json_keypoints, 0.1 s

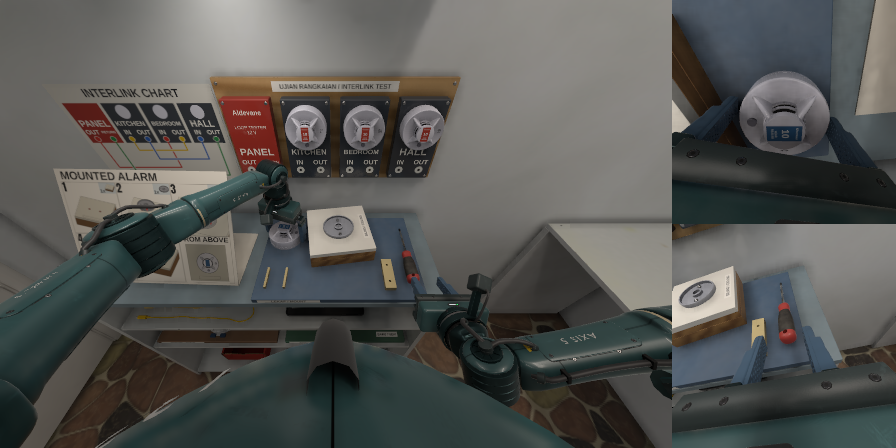R 365 -206 910, 88 -2 -47, -2 -100 1, 46. L 585 151 841, -1 -1 -100, 37 93 -1, 110. Base. Head -1 45. Camera 111 -1 1351, 71 -1 -71, -1 -100 0
{"right": {"points": [258.9, -203.1, 967.4, 365.2, -172.6, 910.3, 363.8, -238.7, 910.7]}, "left": {"points": [586.1, 151.4, 960.5, 608.8, 211.1, 839.9, 560.5, 90.5, 841.1]}, "base": [0.0, 0.0, 0.000], "head": [-0.009, 0.785]}

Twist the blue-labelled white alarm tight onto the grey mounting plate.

{"right": {"points": [259.0, -203.1, 967.3, 365.3, -172.7, 910.2, 363.9, -238.8, 910.7]}, "left": {"points": [586.2, 152.0, 960.6, 609.1, 211.5, 840.0, 560.1, 91.2, 841.2]}, "base": [-0.1, -0.1, 0.000]}
